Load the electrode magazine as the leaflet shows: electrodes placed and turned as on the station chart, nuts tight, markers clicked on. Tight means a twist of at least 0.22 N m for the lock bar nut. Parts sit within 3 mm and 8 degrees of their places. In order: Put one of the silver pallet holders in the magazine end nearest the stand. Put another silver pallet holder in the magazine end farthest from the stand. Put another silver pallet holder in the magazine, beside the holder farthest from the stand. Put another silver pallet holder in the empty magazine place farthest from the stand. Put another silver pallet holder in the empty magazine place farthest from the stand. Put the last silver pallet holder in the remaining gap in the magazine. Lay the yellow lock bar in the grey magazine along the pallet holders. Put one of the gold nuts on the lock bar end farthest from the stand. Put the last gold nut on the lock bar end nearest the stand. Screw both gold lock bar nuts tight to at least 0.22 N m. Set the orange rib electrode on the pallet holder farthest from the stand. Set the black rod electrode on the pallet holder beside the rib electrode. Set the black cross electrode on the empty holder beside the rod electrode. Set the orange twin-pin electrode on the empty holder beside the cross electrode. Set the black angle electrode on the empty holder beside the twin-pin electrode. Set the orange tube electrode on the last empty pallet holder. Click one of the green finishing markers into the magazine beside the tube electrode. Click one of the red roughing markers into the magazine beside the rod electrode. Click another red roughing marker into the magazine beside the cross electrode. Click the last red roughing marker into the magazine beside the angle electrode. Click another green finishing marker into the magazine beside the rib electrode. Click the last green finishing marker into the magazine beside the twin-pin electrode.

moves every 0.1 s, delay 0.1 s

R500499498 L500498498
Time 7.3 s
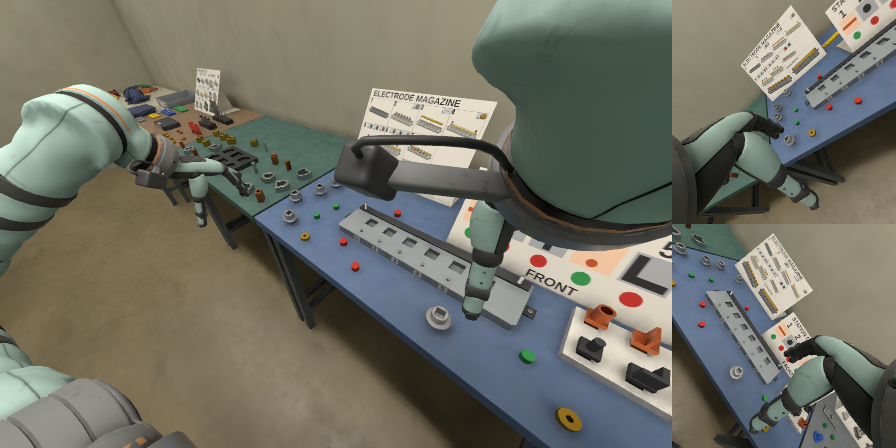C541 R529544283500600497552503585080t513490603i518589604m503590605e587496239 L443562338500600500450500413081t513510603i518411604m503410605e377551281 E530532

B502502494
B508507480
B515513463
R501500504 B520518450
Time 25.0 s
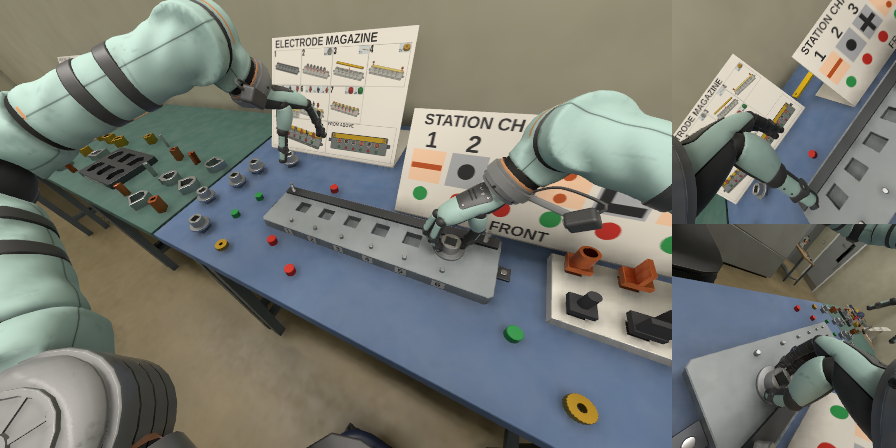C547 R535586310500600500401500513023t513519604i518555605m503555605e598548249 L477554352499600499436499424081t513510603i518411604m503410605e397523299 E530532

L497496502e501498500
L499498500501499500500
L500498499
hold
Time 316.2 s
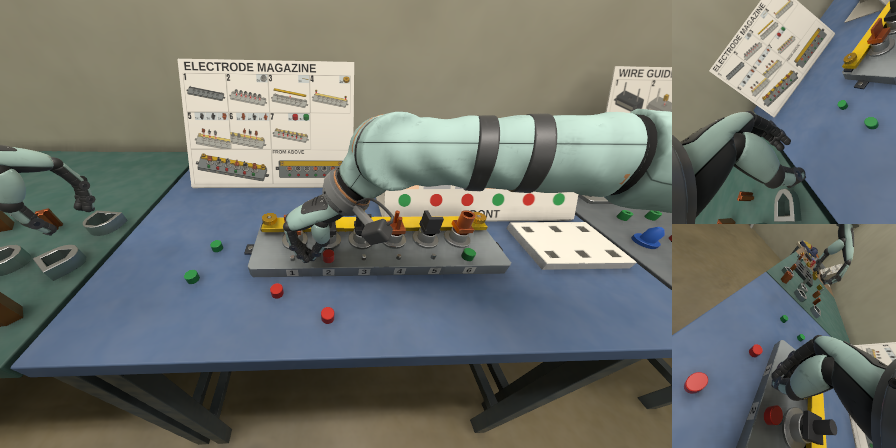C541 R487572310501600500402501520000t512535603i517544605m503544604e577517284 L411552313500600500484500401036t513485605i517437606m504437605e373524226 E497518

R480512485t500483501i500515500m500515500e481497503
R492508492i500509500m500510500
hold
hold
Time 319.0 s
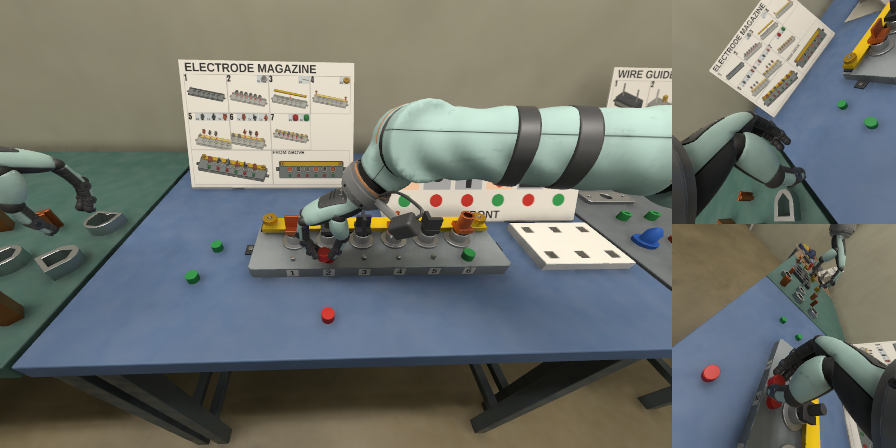C540 R500567313499600500402499518013t513525604i518549605m503552605e590519280 L412552313500600500484500401036t513485605i517437606m504437605e373524226 E497518

R531512512500499499500
R516515505500499499500
R507510501
hold
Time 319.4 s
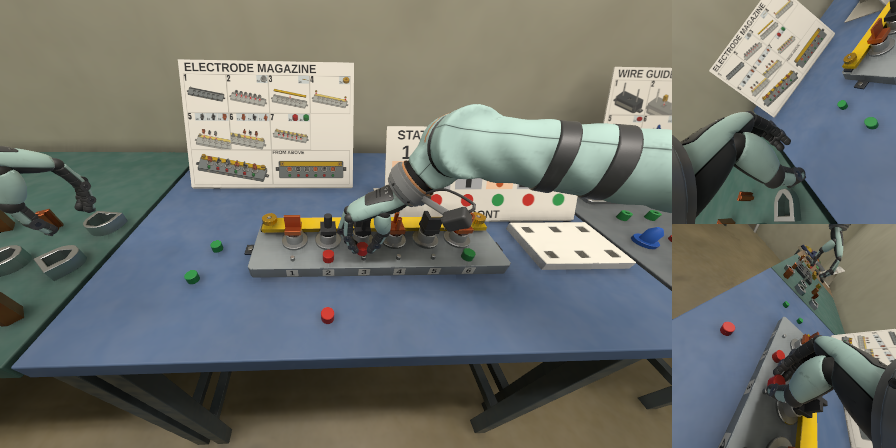C540 R514573319500600500401500516013t513525604i518550605m503552605e599525277 L411552313500600500484500401036t513485605i517437606m504437605e373524226 E497518

hold
hold
R501501499
R502503499
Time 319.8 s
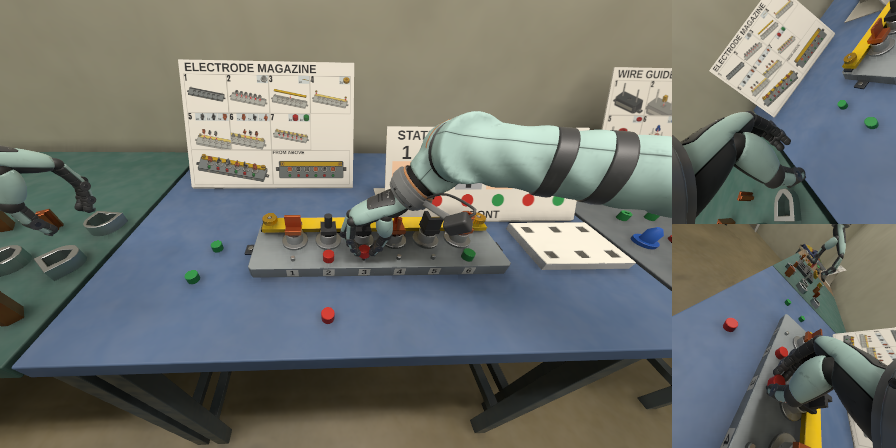C540 R514573319500600500401500516013t513525604i518550605m503552605e599525277 L411552313500600500484500401036t513485605i517437606m504437605e373524226 E497518

R501503499
R501503499
R501503498
R501502498t501507498i500494498
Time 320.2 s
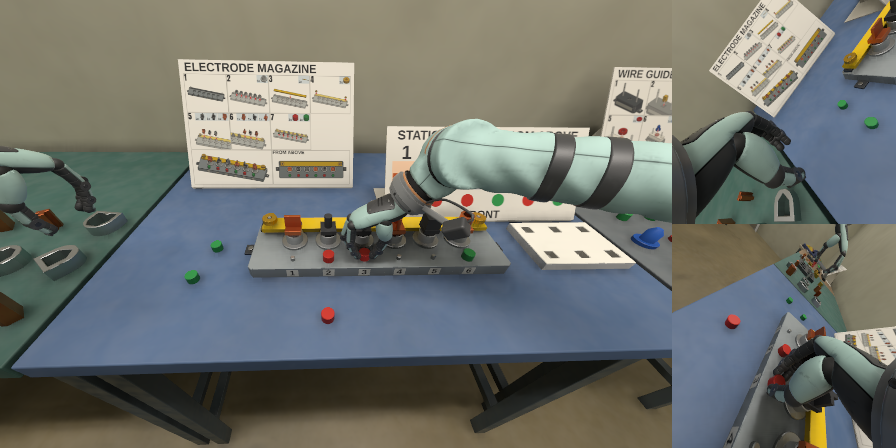C540 R515575319500600500401500516013t513525604i518550605m503552605e599526277 L411552313500600500484500401036t513485605i517437606m504437605e373524226 E497518

Rt500502500i500498500m500499500
Rt500499500i500501500m500501500
R501500499t500499500i500501500m500502500
Rt500498500i500502500m500502500
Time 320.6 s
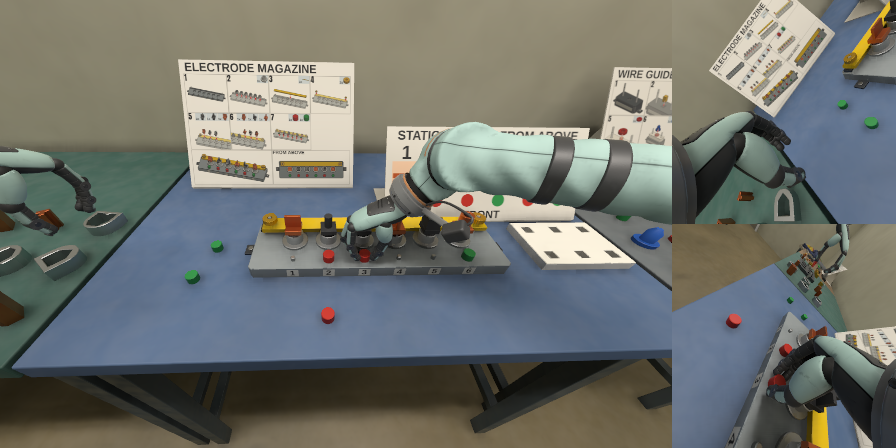C540 R515576319500600500401500516015t512524604i518551606m503553605e599526277 L411552313500600500484500401036t513485605i517437606m504437605e373524226 E497518

Rt500498500i500503500m500503500
Rt500497500i500504500m500503500
R500498499t500498500i500506500m500503500
hold
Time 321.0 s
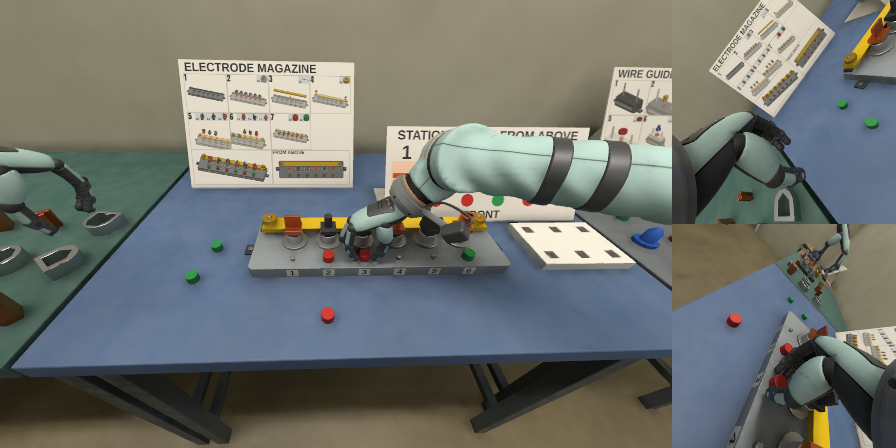C540 R515576319500600500401500516021t512521604i518554606m503556605e599526277 L411552313500600500484500401036t513485605i517437606m504437605e373524226 E497518

hold
R501497499
R501492500
R501487501t500503500i500495500m500497500
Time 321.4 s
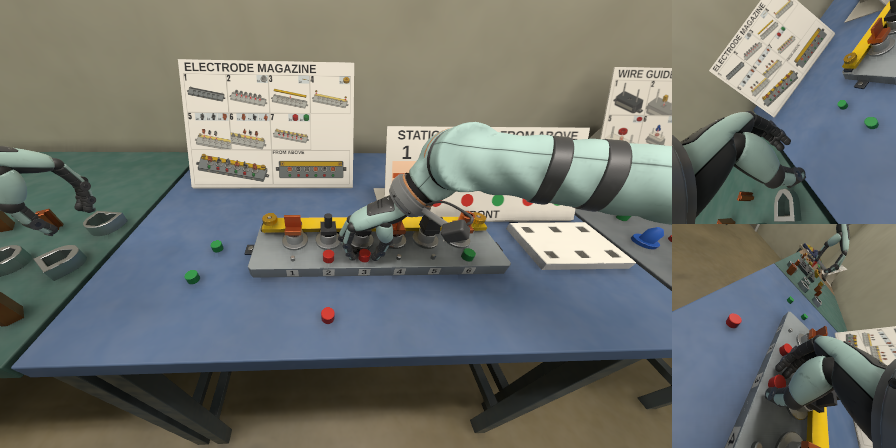C540 R515575319500600500401500516024t512521604i518558606m503558605e599526277 L411552313500600500484500401036t513485605i517437606m504437605e373524226 E497518

R501489500t500505500i500493500m500495500
R501494499t500505500i500493499m500495500
Rt500504500i500493499m500495500
Rt500504500i500494500m500495500 L501498499
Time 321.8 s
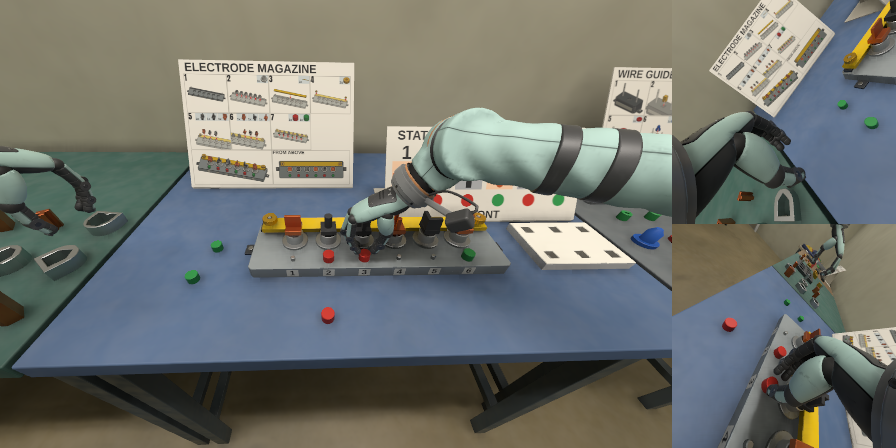C540 R515572319500600500401500516012t512526604i518550605m503552605e599525277 L411552313500600500484500401036t513485605i517437606m504437605e373524226 E497518

Rt500504500m500495500
R501499499t500504500i500495500m500495500
R501503499t500504500i500495500m500494500
R500506499t500504500m500494500
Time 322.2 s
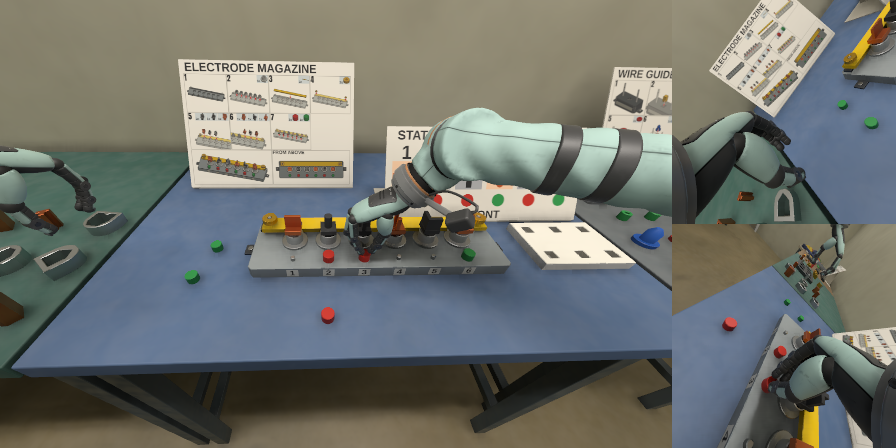C540 R515573320500600500401500516002t513531604i518544606m503546606e599525277 L412552313500600500484500401036t513485605i517437606m504437605e373524226 E497518

R500506499t500505500
R501508499t500505500
R502511499t500503499i500499499
R501512500t501507497i499496498m500498499e498505503
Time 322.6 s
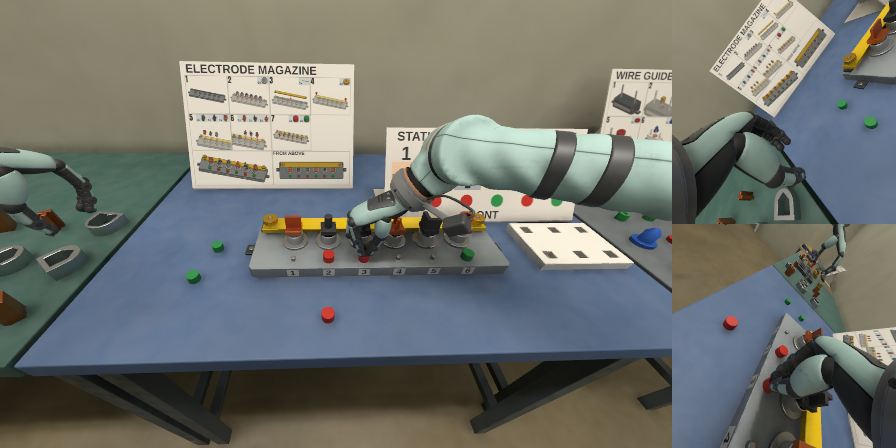C540 R515574320500600501401500516000t512532605i518542606m503541605e599526278 L411552313500600500484500401036t513485605i517437606m504437605e373525227 E497518

Rt502511496i499493497m500497498e497503503
R502511500t502514495i499492497
R502503501
R500495501
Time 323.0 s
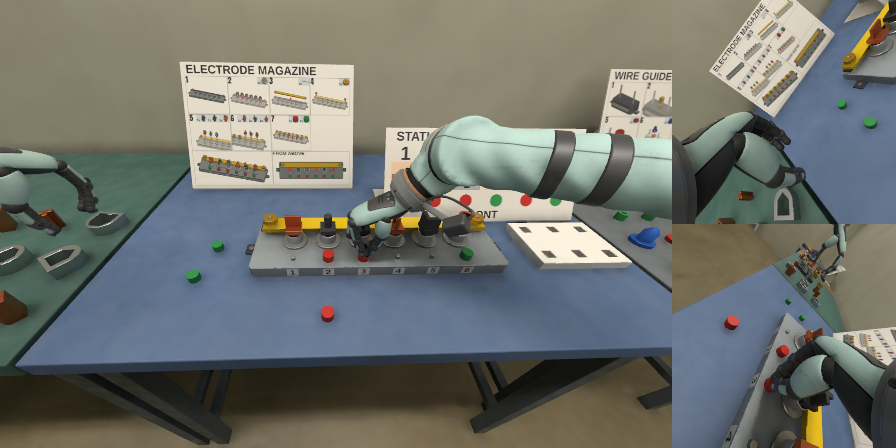C540 R515574320500600501401500516000t511534604i517540605m503540604e598525278 L411552314500600500484500401036t513485605i517437606m504437605e373525227 E497518

R500494500
hold
hold
R501497498
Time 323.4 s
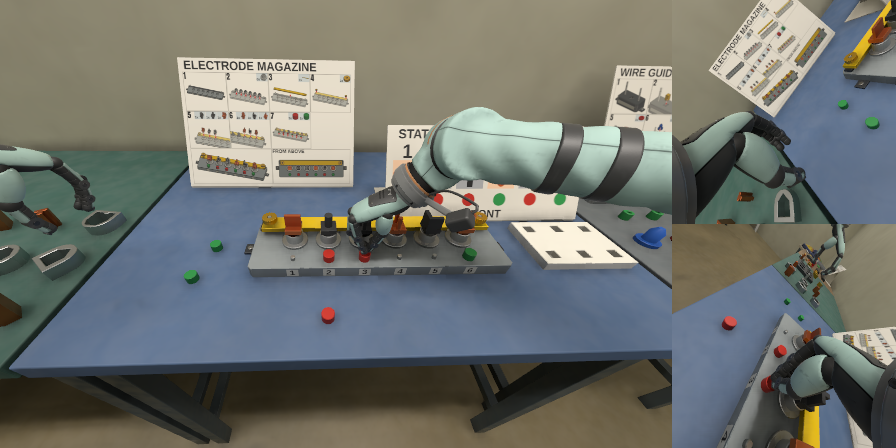C541 R515572319500600500401500516000t511535604i517541605m503540604e599524277 L412551313500600500484500401036t513485605i517437606m504437605e373524225 E497518

R500498498
R495498491
R489497480500501500500t502510497
R482496468500503500500t502503499i500500499m500504501
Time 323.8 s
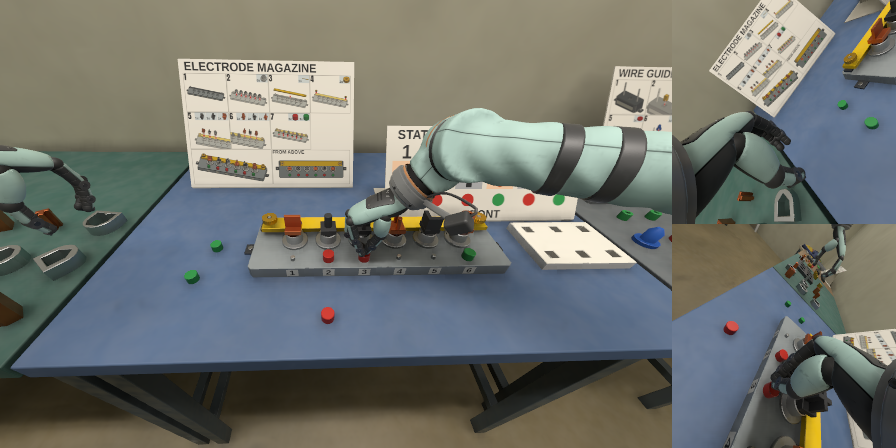C541 R512572315500600500401500517000t511535604i517541605m503540604e599523276 L411552313500600500484500401036t513485605i517437606m504437605e373524225 E497518

R476497460500503500500t502491500i501512501m499513501
R476501459500503500500t501482500i501518501m500516501e488484500
R479505463499503501500t501483501i500517501m501515501
R485508474499502501500i500511499m501510500
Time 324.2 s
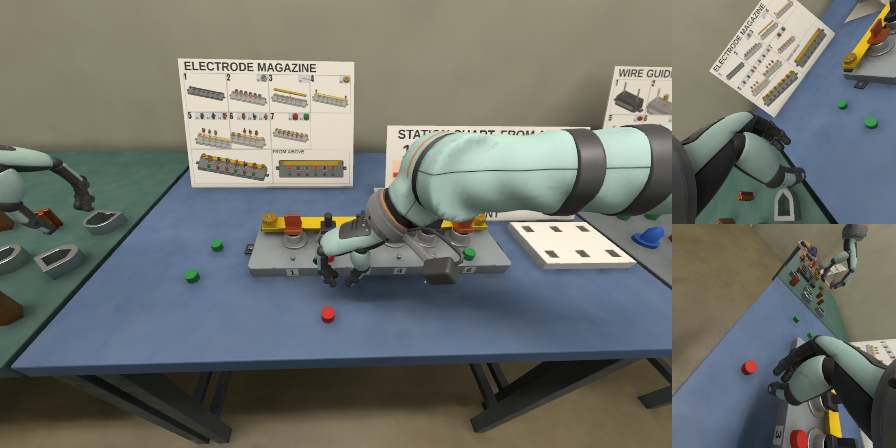C541 R502572299500600500402500522022t513521604i518556606m503556605e595515275 L412551313500600500484500401036t513485605i517437606m504437605e373524226 E497518

R492510485i500505499
R497507492i500502500m500503500
hold
hold
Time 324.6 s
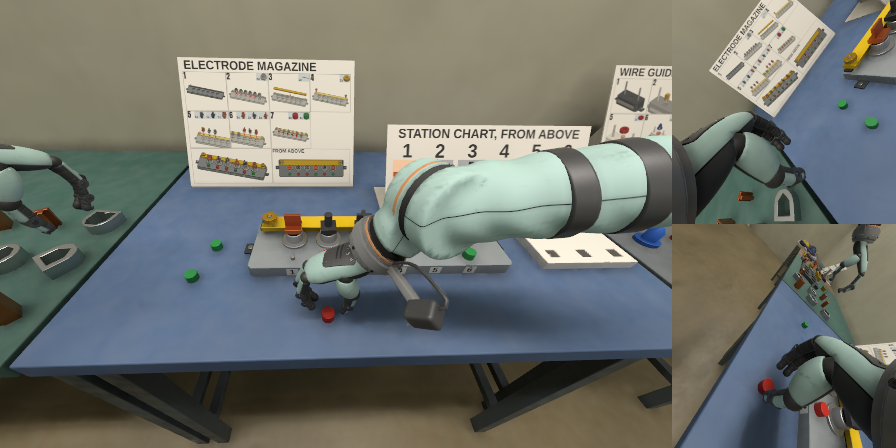C541 R500575294500600500403500522032t513517605i518561605m503562605e593515276 L412551313500600500484500401036t513485605i517437606m504437605e373524226 E497518

hold
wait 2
R501499500
hold
hold
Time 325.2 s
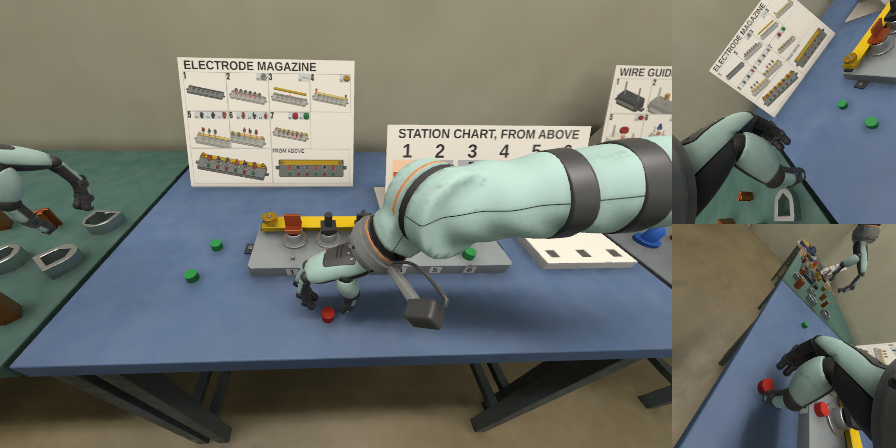C541 R500575295500600500403500522032t513517605i518561606m503562605e593515276 L412551313500600500484500401036t513485605i517437606m504437605e373524226 E497518

hold
R501504499
R501509498t500504500i500496500m500497500
R501510498t500507500i500494500m500495500
R501509499i500494500m500495500
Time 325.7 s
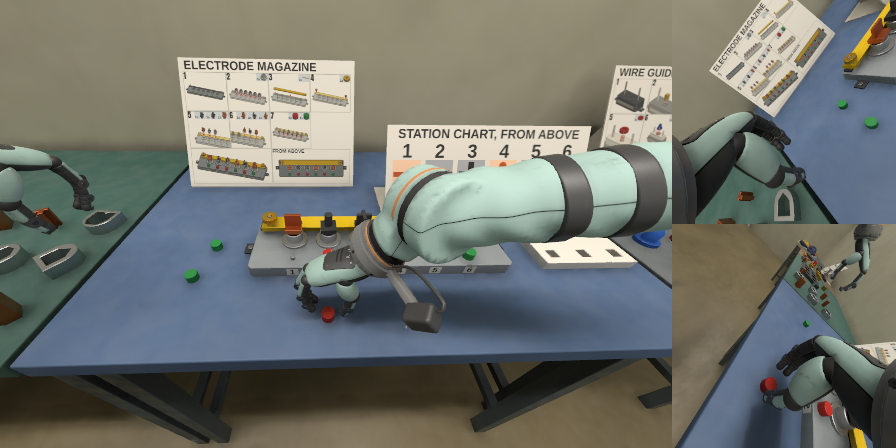C541 R500578295500600500403500522031t513517605i518560606m503561605e593516277 L412551313500600500484500401036t513485605i517437606m504437605e373524226 E497518

R500506499t500506500i500494500m500495500
R500503499t500505500i500494500m500495500
R501501499t500505500i500494500m500495500
Rt500501500i500497500m500494500
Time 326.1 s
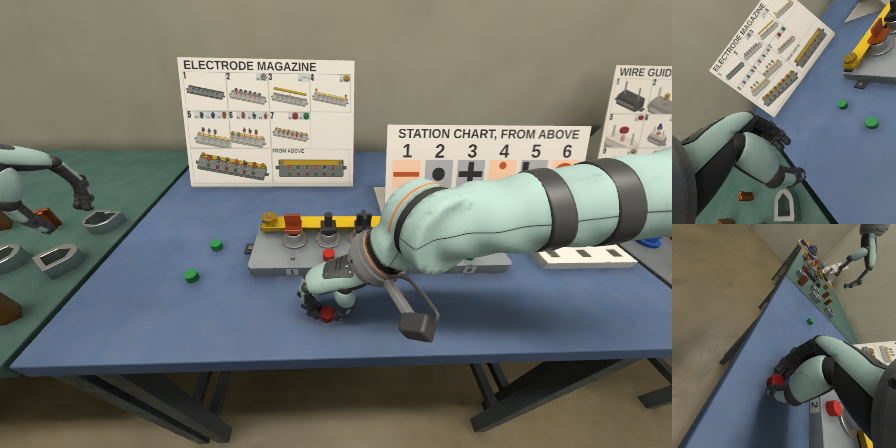C541 R500581295500600500403500522015t513525605i518552606m503554606e592518278 L412551313500600500484500401036t513485605i517437606m504437605e373524226 E497518

Rt500503499i500497499m500499499
Rt500508497i499495498m500499498
Rt501513496i499493497m500498498
Rm500497499
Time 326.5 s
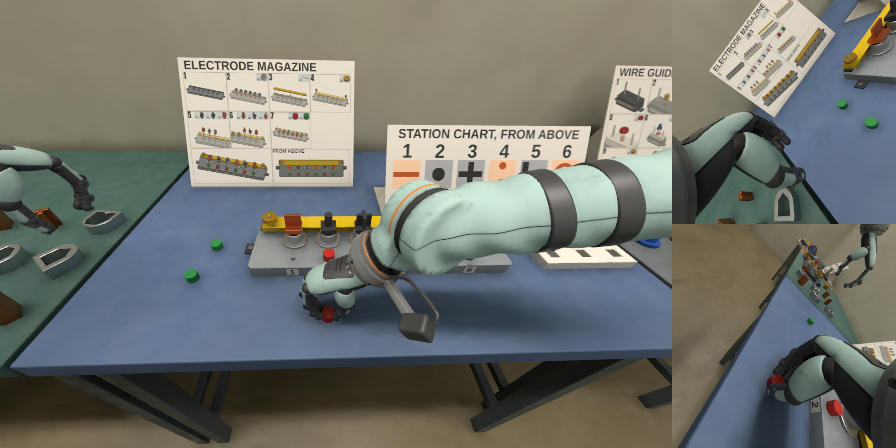C541 R500581295500600500403500522014t513525605i518551606m503553605e592518278 L412551313500600500484500401036t513485605i517437606m504437605e373524226 E497518

hold
hold
R506491502
R514484506
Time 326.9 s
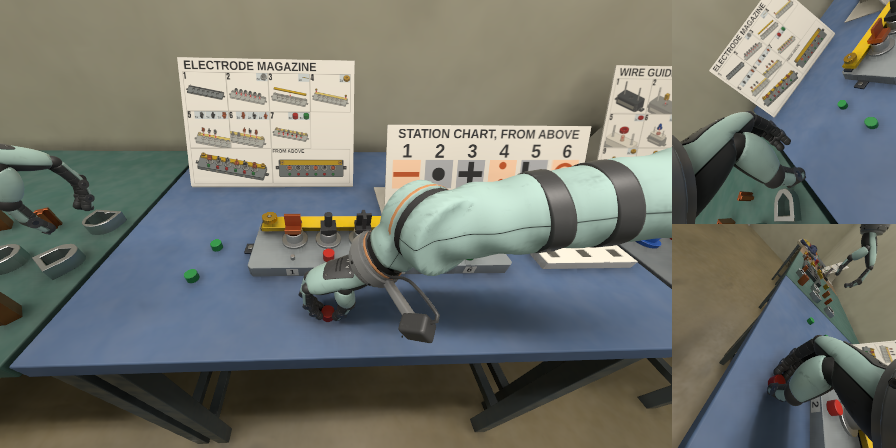C541 R500581295500600500403500522012t513527604i518550605m503553605e594517277 L412551313500600500484500401036t513485605i517437606m504437605e373524226 E497518

R527482513501499500500t501509498
R539483520500498500500t501507498i500495499
R546486524500498500500t501509498
R548489526500498500500t501510497i500494498e525508483
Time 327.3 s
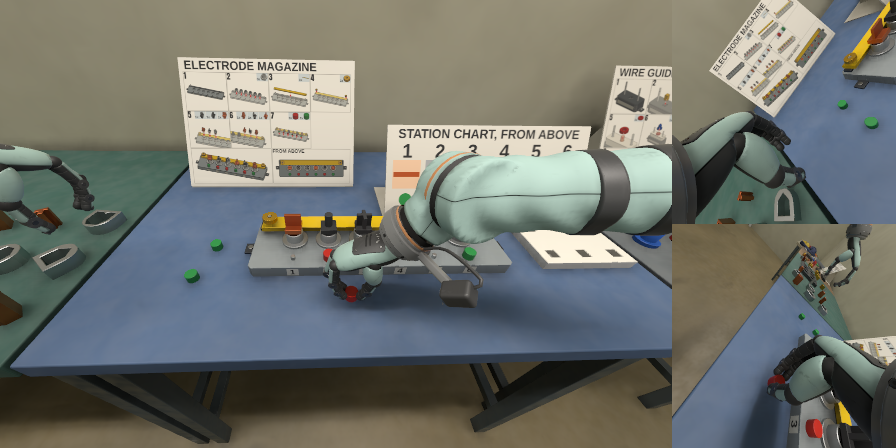C541 R513574302500600500402500521013t513526604i518551605m503553605e605520270 L412551313500600500484500401036t513485605i517437606m504437605e373524226 E497518

R549491526500498499500t501511497i499493498m501496499
R548493525500498499500
R546496523500498500500
R541499521500498500500i500493497m500496498
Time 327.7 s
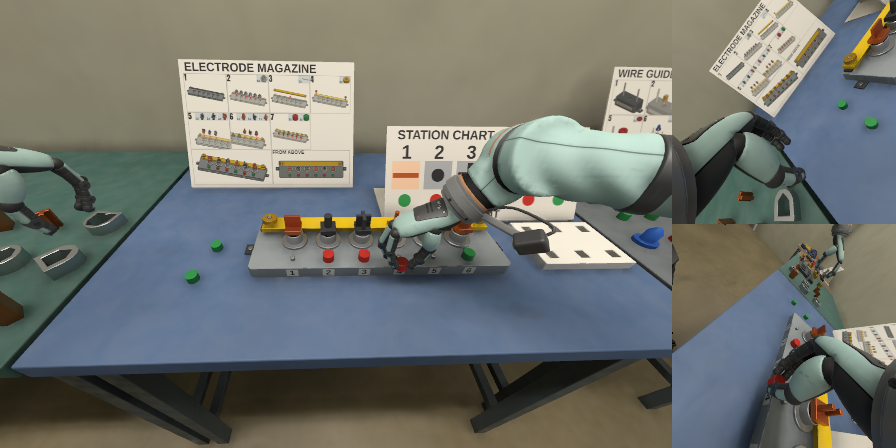C540 R532571312500600500402500518012t513527604i518551606m504553606e612523265 L411552313500600500484500401036t513485605i517437606m504437605e373524226 E497518

R530503516
R519506510
R509504504500500499500
hold
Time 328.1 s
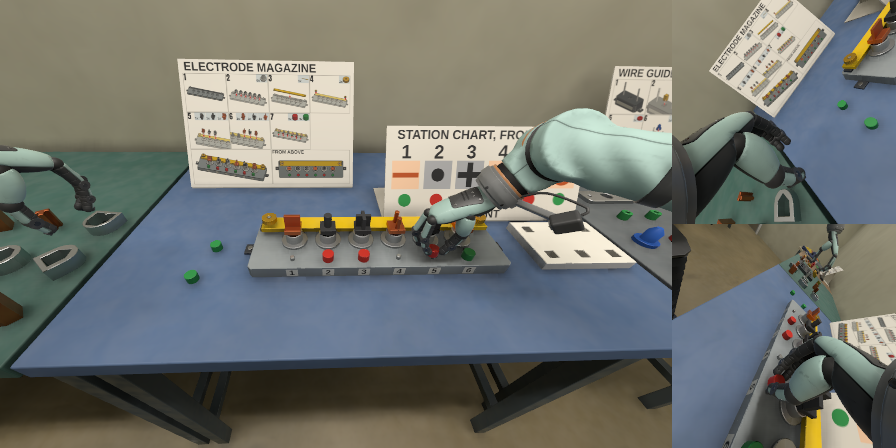C541 R545573320499600500401499516012t513527604i518550605m503553605e616526262 L411552313500600500484500401036t513485605i517437606m504437605e373524226 E497518

R500499499
hold
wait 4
R500498498
hold
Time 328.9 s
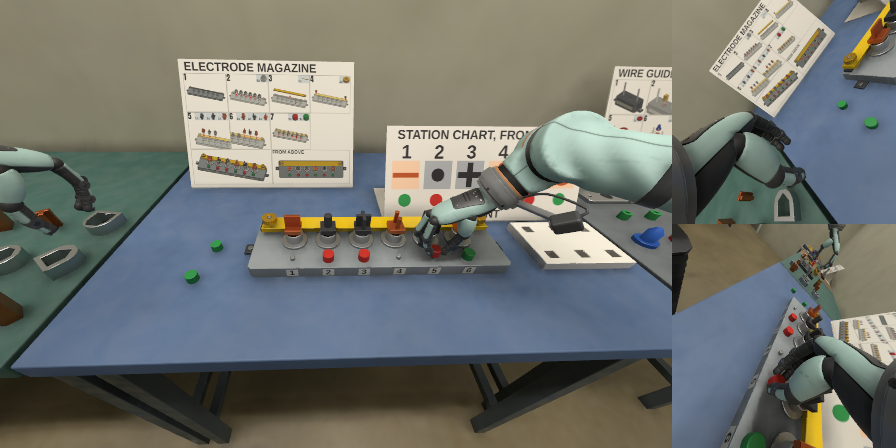C541 R546573320500600500401500516012t513527604i518550605m503553605e616527262 L411552313500600500484500401036t513485605i517437606m504437605e373524226 E497518

R500498499
hold
R500499499
R501500499
R501502499
R500503499
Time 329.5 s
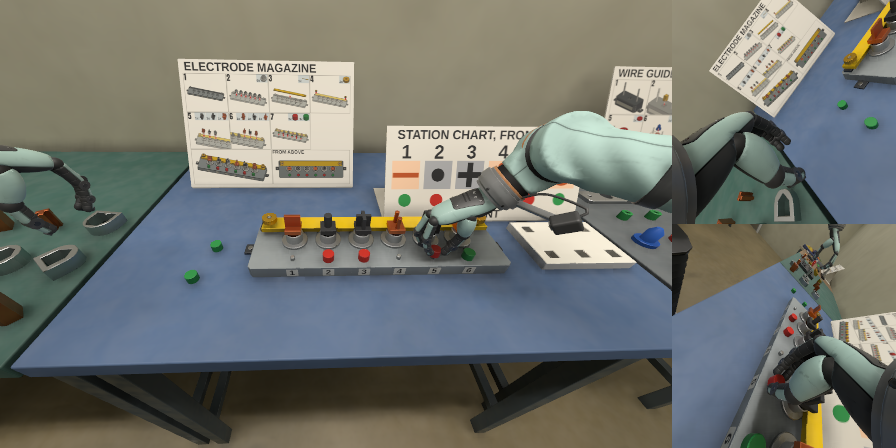C541 R546573320500600500401500516012t513527604i518550605m503553605e616527263 L411552313500600500484500401036t513485605i517437606m504437605e373524226 E497518

R500503499
R500503499
R500501499t500506498i499497499m500498499
Rt499500500i500499500m500500501
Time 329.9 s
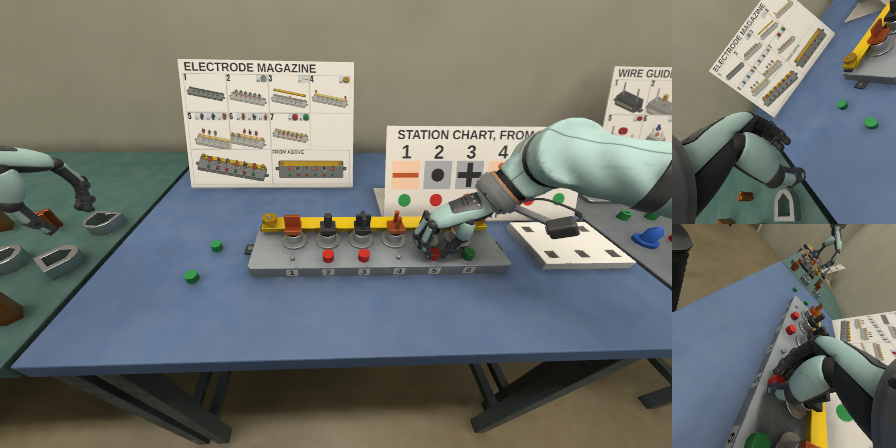C541 R546575320500600500401500516012t513527605i518550605m503553605e616527263 L411552313500600500484500401036t513485605i517437606m504437605e373524226 E497518

Rt500499500i500501500m500501500
Rt500499500i500502500m500502500
Rt500498500i500502500m500503500
Rt500498500i500503500m500503500
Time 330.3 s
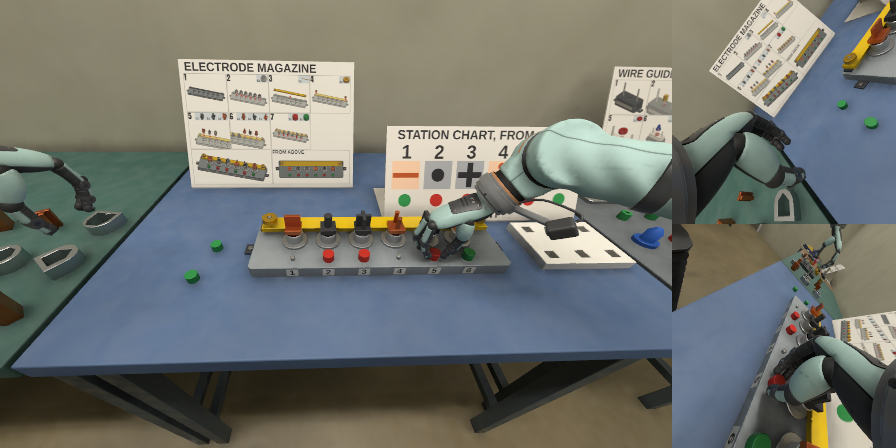C541 R546575320500600500401500516016t513524605i518552605m503555605e616528263 L411552313500600500484500401036t513485605i517437606m504437605e373524226 E497518

R500499499t500497500i500503500
Ri500504500
hold
hold
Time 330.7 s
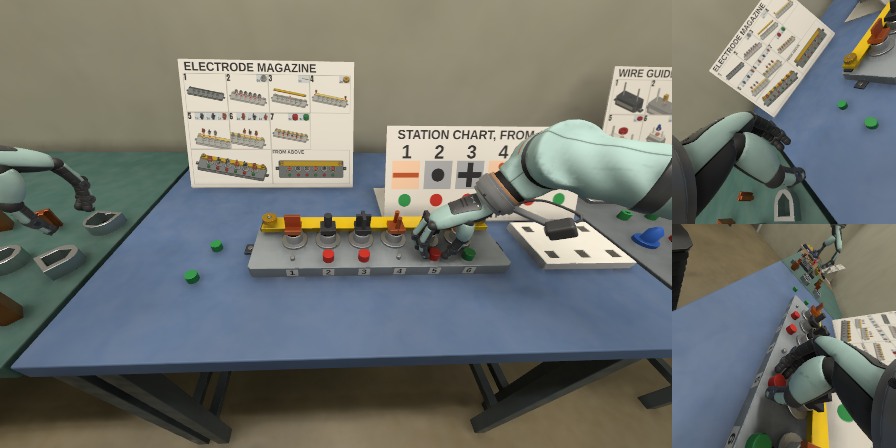C541 R546576320500600500401500516022t513522605i518555605m503557605e616528263 L411552313500600500484500401036t513485605i517437606m504437605e373524226 E497518

R501495499
R501489500
R500487501t500506500i499496500m500495500
R500492500e496495502
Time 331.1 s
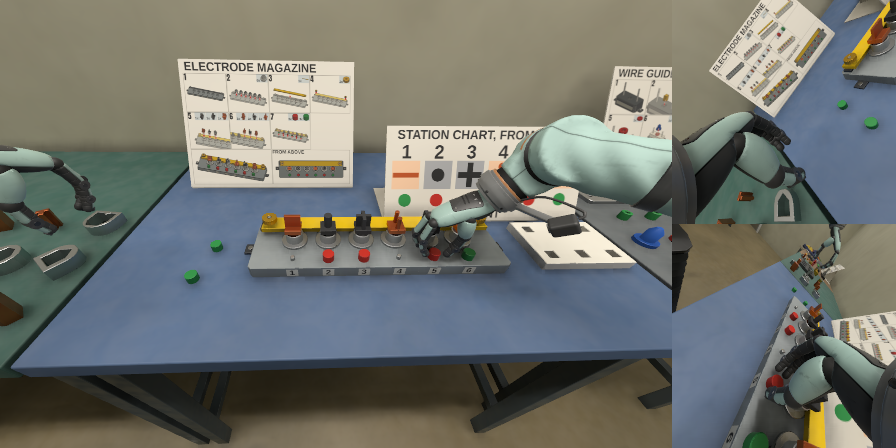C541 R546573320500600500401500516023t513521605i518557605m503557605e616527263 L411552313500600500484500401036t513485605i517437606m504437605e373524226 E497518

R501496499t500506500i500495500m500495500
Rt500506500i500495500m500495500
Rt500505500i500495500m500495500
R500499499t500505500i500495500m500495500
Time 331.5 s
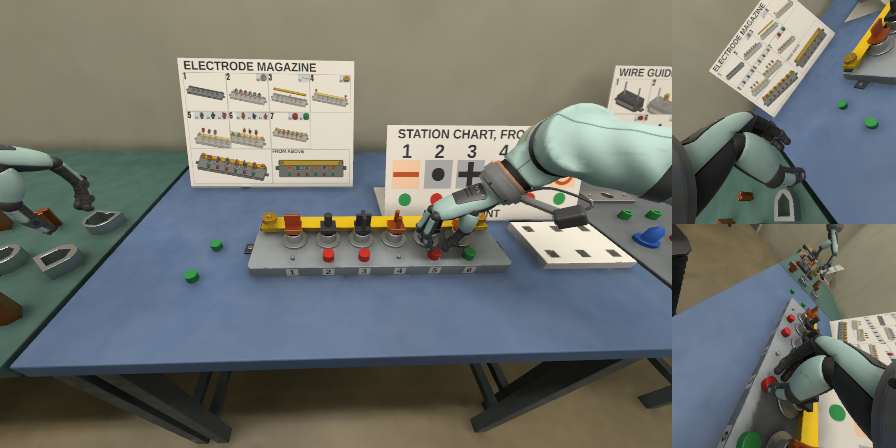C541 R546571320500600500401500516009t513529605i518551605m503550605e615525262 L412551313500600500484500401036t513485605i517437606m504437605e373524226 E497518

R500501499t500505500i500495500m500495500
R500505499t500506500i500495500m500495500
R500506499i500495500m500495500
R500506499t500506498i500496499m500498499
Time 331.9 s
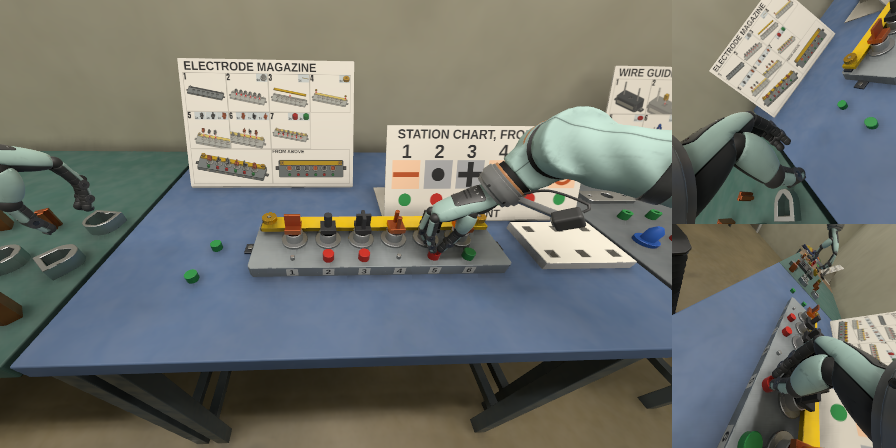C541 R546573321500600500401500516000t513534605i518545606m503544605e615526263 L411551313500600500484500401036t513485605i517437606m504437605e373524226 E497518

R500509499t501509497i500494498m500497499
R501511500t501511496i500494498m500497499
R500511500t501514495i499493497
Rt501511496i499495498
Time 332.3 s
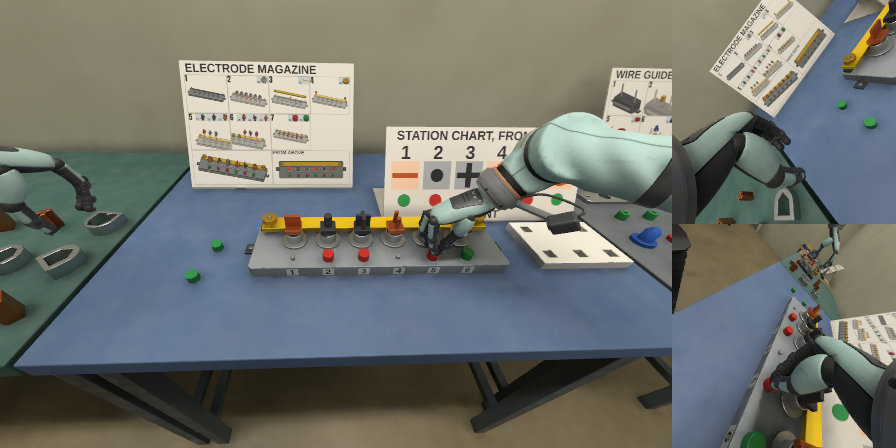C540 R546574321500600500401500516000t512535605i518542605m503541605e615526264 L411552313500600500484500401036t513485605i517437606m504437605e373525227 E497518

R500506501i499496498
R500498501
R499494500i499495498
R499494499t501511496
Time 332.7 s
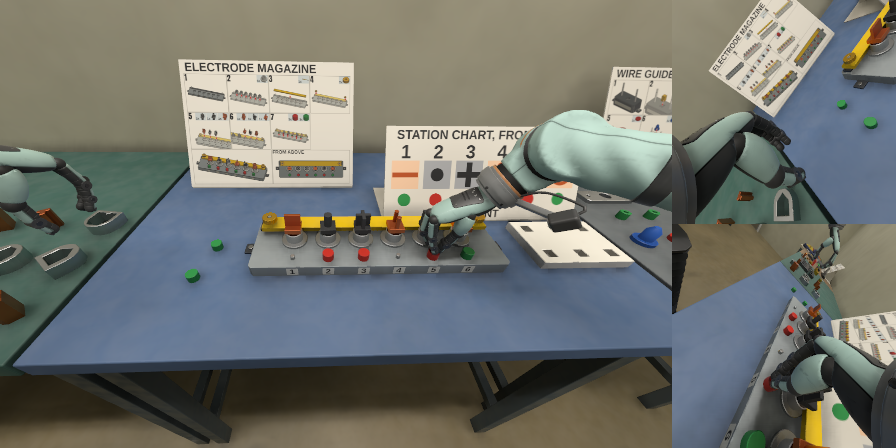C541 R546573321500600500401500516000t512536604i518543605m503541605e615526263 L411552313500600500484500401036t513485605i517437606m504437605e373524226 E497518

Ri500493498
R501496497
Rt502509497i500494497
Rt501506498i499496498m501499499
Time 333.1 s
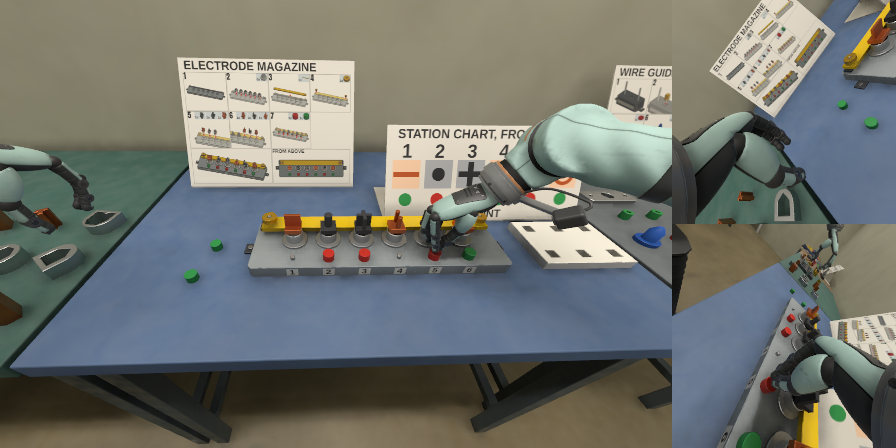C541 R546571320500600500401500516000t512537604i518542606m503541605e615526263 L411551313500600500484500401036t513485605i517437606m504437605e373524226 E497518

Rt501504499i499498499m501500500
Rt501503499i499500500
hold
Rt501503499
Rt501504499i501500500
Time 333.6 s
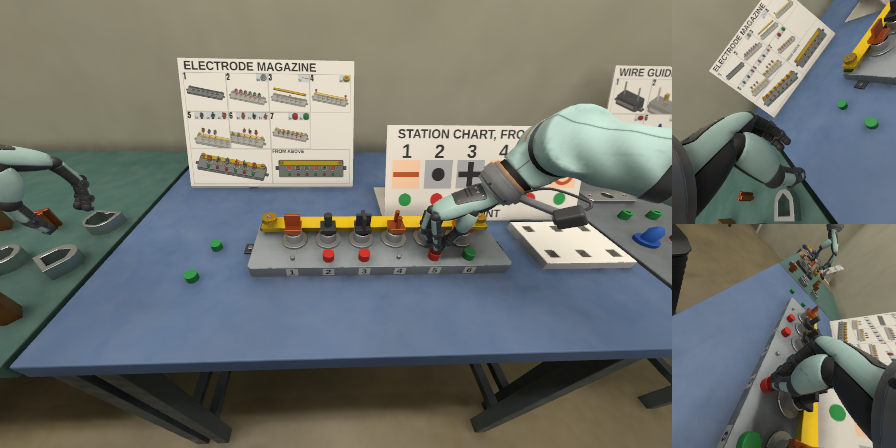C541 R546572320500600500401500516000t512535605i518542605m504541605e615526262 L411551313500600500484500401036t513485605i517437606m504437605e373524226 E497518

hold
hold
hold
Rt500503499
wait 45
R504488499500503500500 L513505498500504500500t500498500i500502500m500501501
R510476499500508500500t501503499 L527514498500508500500t500497499i500503499m499500500
R522471499500519500500t501498500i500504501m499505501 L539522498500512500500t501492499i500506499m500502500
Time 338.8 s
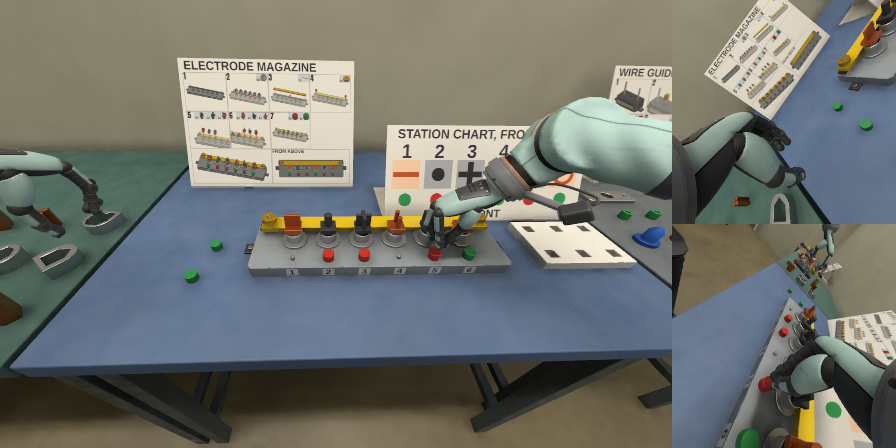C541 R547568320500600500402500520000t512535605i519542605m504541605e616525262 L415554312500600500480500402034t513484604i517438606m504437605e373524226 E497518

R533471499500528500500t500489500i501514502m499513501 L548528497500515500500t500499500i501500500
R538475499500532500500t500483500i500514500m500516500 L549532497500515499500t500502500i500498500
R539480500500534500500i499516500 L544533497500513499500
R539484500500534500500i499512499m500509500 L531529498500510499500i500499500
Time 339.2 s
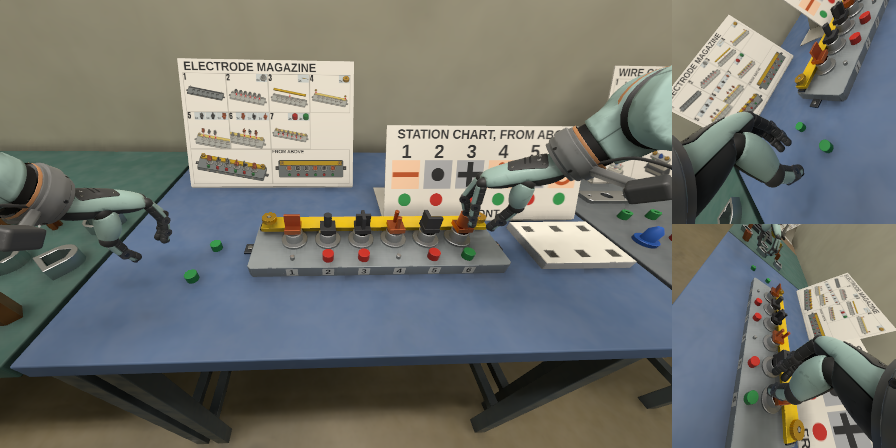C541 R563556321500600500423500564022t512521605i518554607m504556605e623521247 L437569312500600500458500409031t513482604i518439605m504439605e375528237 E497518

R539487500500533499500i499507499m500505500 L518522498500506500500
R536489499500531499500i500502499 L508511498
R532491499500529500500
R525493499500522500500 L500499499
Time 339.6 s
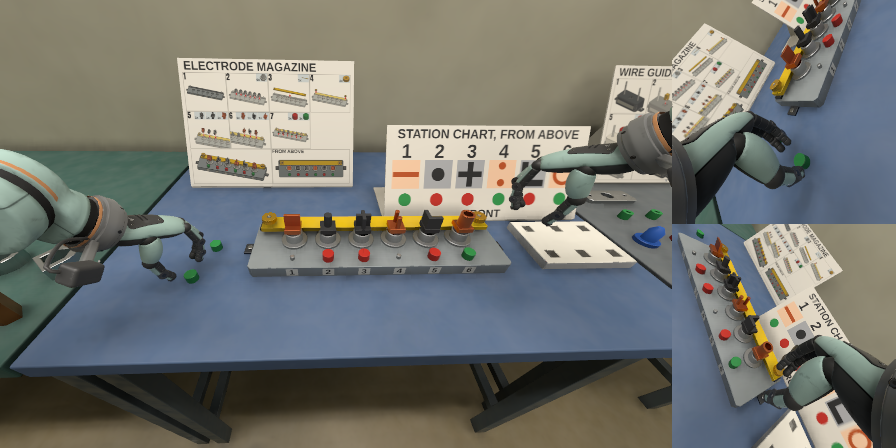C541 R579552321499600500461500592031t512517605i518561606m504561605e628522238 L442575311500600500453500412032t513483604i518438605m504439605e376530241 E497518

R517495499500515499500
R508497499500508499500
hold
hold
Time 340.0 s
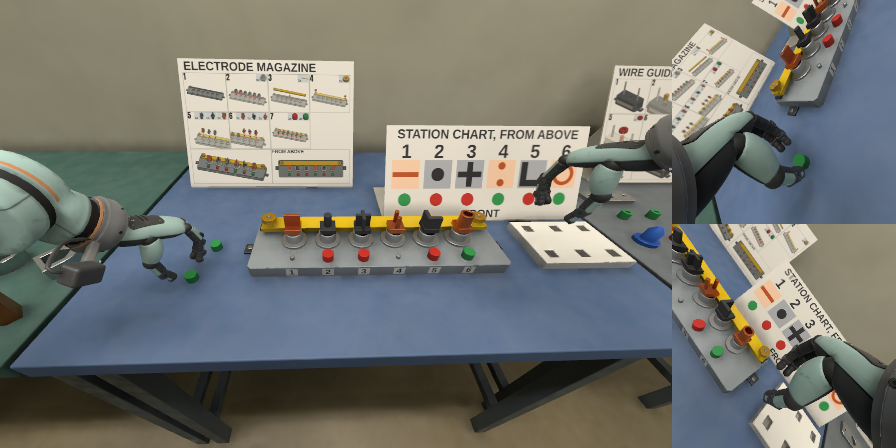C541 R584551321500600500475500597031t512517605i518561605m504561605e628522236 L442575312500600500453500412032t513483604i518438605m504439605e376530241 E497518

hold
hold
L500503499
L500508499t500498500i500502500m500502500
L500510499t500496500i500504500m500504500
